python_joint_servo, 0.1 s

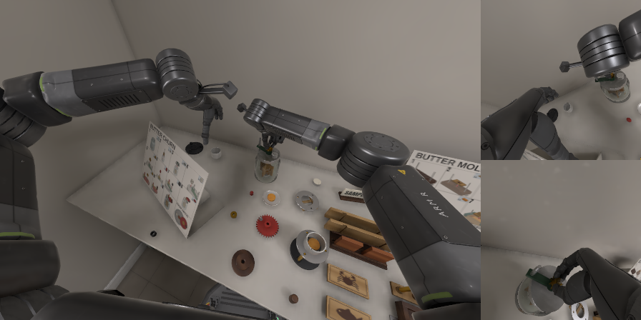R joints 85 5 -89 61 48 -94 100, 610 -49 198, 1 0 -100, 72 -69 1, 9, tips 14 32 124, 23 55 125, 7 58 125, -10 43 56, -22 42 51. L joints 109 45 -95 110 72 -76 64, 497 153 342, 0 0 -100, -100 8 0, 96, tips 15 22 118, 21 -116 118, 4 -116 120, -13 -116 116, -28 -114 95. Torso joints 376. Base. Head 7 46. Camera 74 11 650, 69 9 -72, 12 -99 0
right.servo_j([1.483, 0.079, -1.562, 1.065, 0.846, -1.643, 1.741])
right.gripper.move(0.009)
right.move_thumb(0.014, 0.032, 0.124)
right.move_index(0.023, 0.055, 0.125)
right.move_middle(0.007, 0.058, 0.125)
right.move_ring(-0.010, 0.043, 0.056)
right.move_little(-0.022, 0.042, 0.051)
left.servo_j([1.895, 0.779, -1.651, 1.911, 1.258, -1.321, 1.109])
left.gripper.move(0.096)
left.move_thumb(0.015, 0.022, 0.118)
left.move_index(0.021, -0.116, 0.118)
left.move_middle(0.004, -0.116, 0.120)
left.move_ring(-0.013, -0.116, 0.116)
left.move_little(-0.028, -0.114, 0.095)
torso.move(0.376)
base.move(0.000, 0.000, 0.000)
head.move(0.124, 0.799)

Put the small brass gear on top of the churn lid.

right.servo_j([1.482, 0.076, -1.562, 1.060, 0.847, -1.639, 1.740])
right.gripper.move(0.000)
right.move_thumb(0.015, 0.039, 0.122)
right.move_index(0.023, 0.053, 0.124)
right.move_middle(0.006, 0.053, 0.123)
right.move_ring(-0.011, 0.043, 0.055)
right.move_little(-0.022, 0.041, 0.051)
left.servo_j([1.894, 0.779, -1.651, 1.910, 1.258, -1.320, 1.108])
left.move_index(0.022, -0.116, 0.118)
left.move_ring(-0.013, -0.117, 0.116)
head.move(0.124, 0.796)
